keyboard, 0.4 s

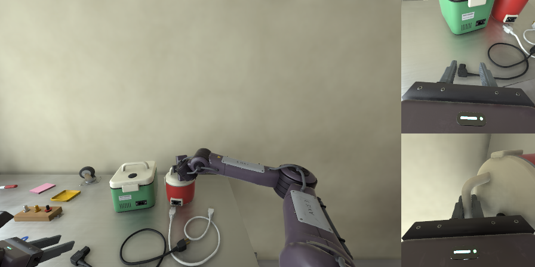R -113 338 643, -32 38 87, 13 92 -36, 14. L -394 395 292, 24 57 78, 96 0 -29, 48. Camera 511, 0 24 97, 100 0 0

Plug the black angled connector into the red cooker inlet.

R> x13 L> a12 f33 w1 e1
